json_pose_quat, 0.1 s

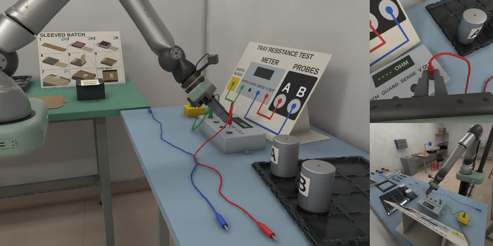R 639 -179 897, 61 -35 -72, -50 -87 0, 10. Camera 253 -1042 1192, 28 91 -32, 96 -29 0
{"arm": {"position": [0.639, -0.179, 0.897], "rotation": [0.097, 0.895, -0.239, 0.364], "gripper": 0.010}}

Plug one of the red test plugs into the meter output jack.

{"arm": {"position": [0.639, -0.179, 0.891], "rotation": [0.101, 0.893, -0.237, 0.368], "gripper": 0.000}}
